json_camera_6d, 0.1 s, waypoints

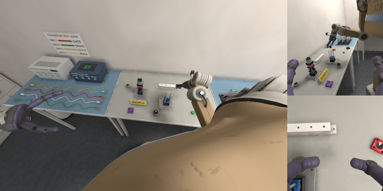R 291 -49 685, 8 11 99, 98 16 -10, 48, tips 0 -32 130, 0 32 131. L -318 51 349, 96 -19 22, 28 85 -46, 126, tips 0 75 146, 0 -74 147. Base. Camera 647, 0 -58 -81
{"right": {"position": [0.291, -0.049, 0.685], "rotation": [0.171, -0.981, 0.093, 0.982, 0.162, -0.099], "gripper": 0.048, "thumb": [0.000, -0.032, 0.130], "index": [0.000, 0.032, 0.131]}, "left": {"position": [-0.318, 0.051, 0.349], "rotation": [0.102, -0.498, -0.861, 0.278, 0.845, -0.456], "gripper": 0.126, "thumb": [0.000, 0.075, 0.146], "index": [0.000, -0.074, 0.147]}, "base": [0.000, 0.000, 0.000]}

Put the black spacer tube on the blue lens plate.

{"right": {"position": [0.383, -0.065, 0.728], "rotation": [0.229, -0.970, 0.081, 0.965, 0.215, -0.151], "gripper": 0.048, "thumb": [0.000, -0.032, 0.130], "index": [0.000, 0.031, 0.131]}, "left": {"position": [-0.318, 0.051, 0.349], "rotation": [0.102, -0.498, -0.861, 0.278, 0.845, -0.457], "gripper": 0.126, "thumb": [0.000, 0.075, 0.146], "index": [0.000, -0.074, 0.147]}, "base": [0.000, 0.000, 0.000]}
